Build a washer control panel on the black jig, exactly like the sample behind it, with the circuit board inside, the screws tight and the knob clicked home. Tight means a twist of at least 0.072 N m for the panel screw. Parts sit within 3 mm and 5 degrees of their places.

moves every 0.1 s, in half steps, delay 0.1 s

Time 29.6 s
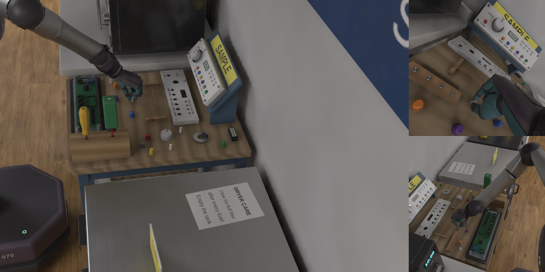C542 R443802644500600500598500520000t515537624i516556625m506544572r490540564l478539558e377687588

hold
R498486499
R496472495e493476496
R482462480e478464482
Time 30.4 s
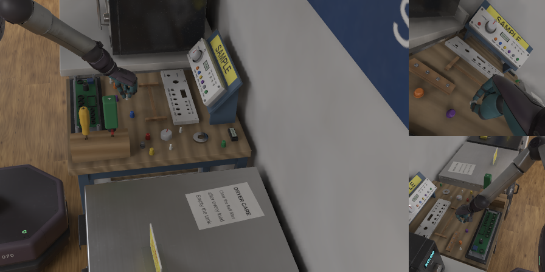C542 R438795636500600500598500520000t515537624i516556625m506544571r490541563l479540556e371681583

R427478401e410468440
R426484400e407470445
R426488403e407472452
R428494404e409480458
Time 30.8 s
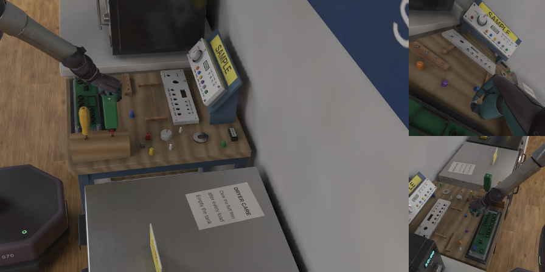C542 R427791621500600500598500520000t515537624i516556625m506544571r490541563l479540556e356675572

R432500408e413488462
R445508426e429500470
R461516450
R478514475
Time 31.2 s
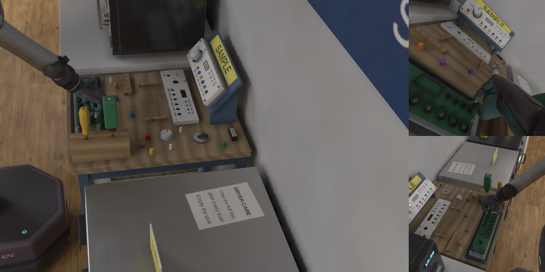C542 R415792604500600500598500520000t515537624i516556625m506544571r490541563l479540556e340673565

hold
hold
hold
R500502500501500498500
R500506500500500496500
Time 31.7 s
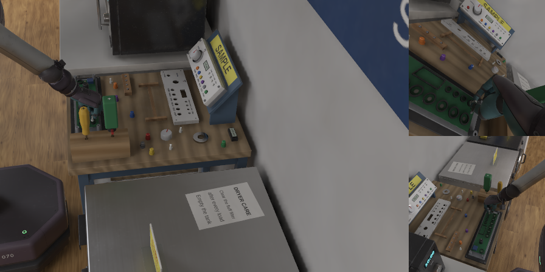C542 R413793602500600500598500520000t515537624i516556625m506544571r490541563l479540556e337675564

R500512500
R499514502
hold
hold
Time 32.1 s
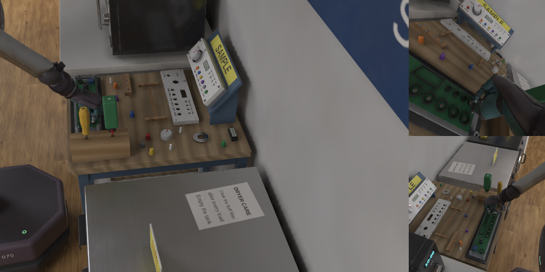C542 R413795601502600500598498520000t515537624i516556625m506544571r490541563l479540556e335678562

hold
hold
Rt500501500i500499500
Rt500501500i500499500
Rt500498500i500502500
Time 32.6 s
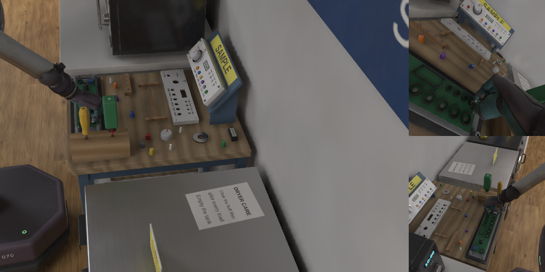C542 R413795601502600500598498520000t515537624i516557625m506544571r490541563l479540556e335679562

Rt500496500i499504500
hold
Rm500500501r500500501l500500501
Ri500502500m500500502r500500502
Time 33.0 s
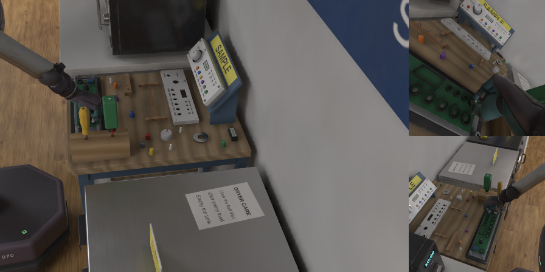C542 R413795601502600500598498520004t515533624i516560625m506544571r490541563l479540557e335679562

Rl500500502
R499492502t501499500m500500502r500500502
R499478502
R499468509500498500500t500499500r500499501l500499501
R500466523500496500500m500500501
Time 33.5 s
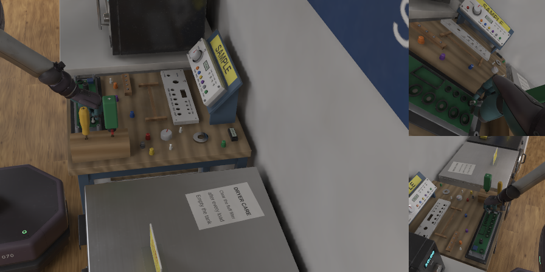C542 R413794601502600500598498520005t515532624i516561625m506544574r490541565l479540559e335678562

R501472548500492500500t500498500i500503500
R504480578500488500500i499503500
R507488603500486500500t500498500
R509494618499484502500e563512523
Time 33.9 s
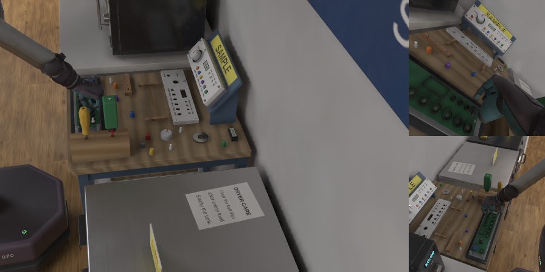C542 R414789610502600500597498525008t515531624i515563625m506544575r490540566l478539559e338673564

R509500626499484502500e572520528
R508504627499482502500e578526534
R507506629500482500500
R507508629500482500500
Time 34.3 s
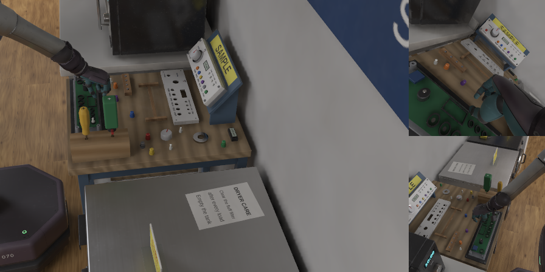C542 R416789629501600500594499533009t515530624i515563625m506544575r490540566l478539559e350675569

R508510627500482500500
R508512627500482500500e585532557
R507516625500484500500e583534563
R507520622500484500500e578542567
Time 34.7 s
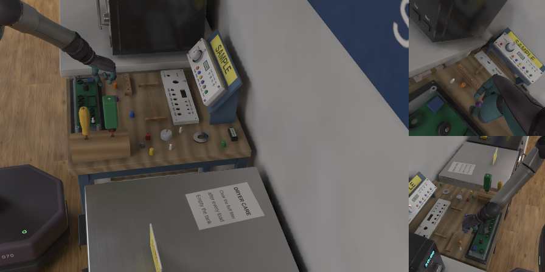C542 R418791651501600500590499543009t515530624i515563625m506544575r490540566l478539559e365680578

R506524605500486500500e567540563
R502526581500488500500e549538549
R502520550500492500500e531528533
R499512525
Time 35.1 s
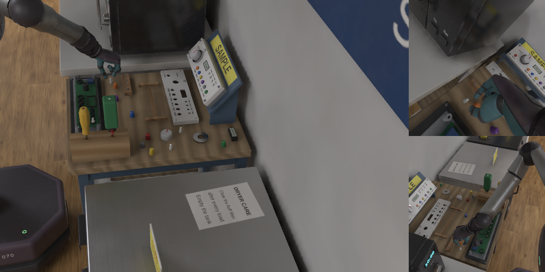C542 R419796671500600500586500551009t515530624i515563625m506544575r490540566l478539559e377686588

hold
hold
hold
R498506499
R497514501
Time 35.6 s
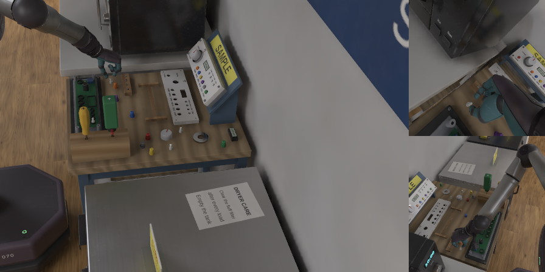C542 R419797673500600500585500552009t515530624i515563625m506544575r490540566l478539559e379689590

R497524501
R498528499
R498522499
hold
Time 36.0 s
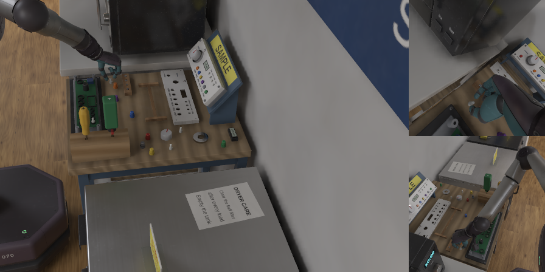C542 R419800673500600500585500552009t515530624i515563625m506544575r490540566l478539559e379692590

hold
Rt500505500i500495500
hold
Rt500505500i501495500
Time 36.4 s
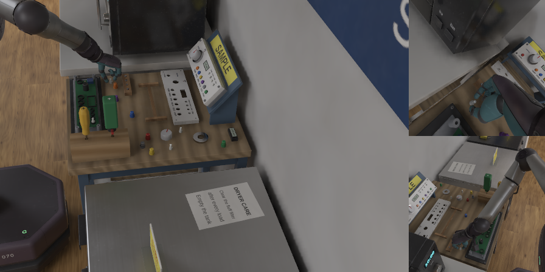C542 R419802673500600500585500552008t515530624i515563625m506544575r490540566l478539559e379693590

Rt500504500i501495500
Rt500504500i501495500
Rt500504500i500495500
Rt500501500i500497500
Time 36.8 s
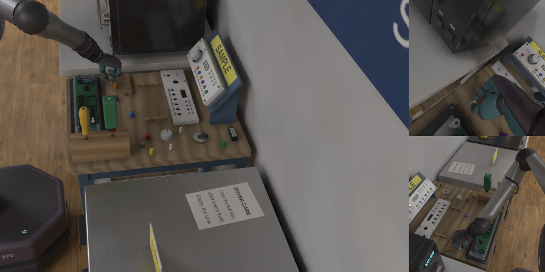C542 R419802673500600500585500552000t515536624i516557626m506544575r490540566l478539559e379693590

Rt500503499i500497499m500500498r500500499l501500499
Rm500500497r500501498
Rt501505499i501495499l501501498
Ri501495499m500500498r500501498
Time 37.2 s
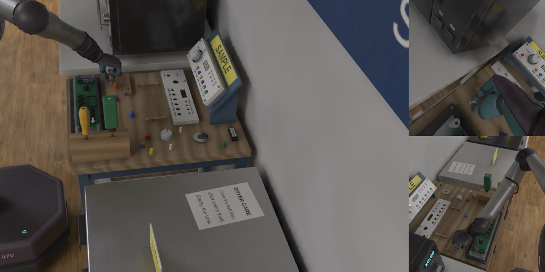C542 R419802673500600500585500552000t515536625i516556626m506544573r490540565l479539559e379693590

hold
hold
R498488499
R497474493
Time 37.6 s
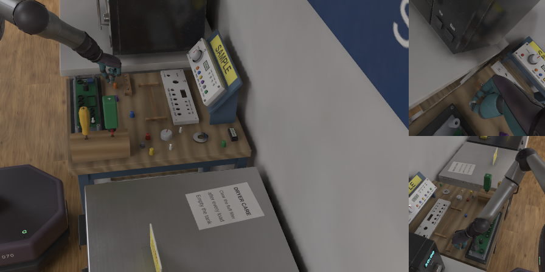C542 R419802673500600500585500552000t515536625i516555626m506544571r490541563l479540557e379693590

R495464471500504500500e480464478
R492464445500510500500e465464462
R489468415500514500500e447464446
R486472393500516500500e431462436
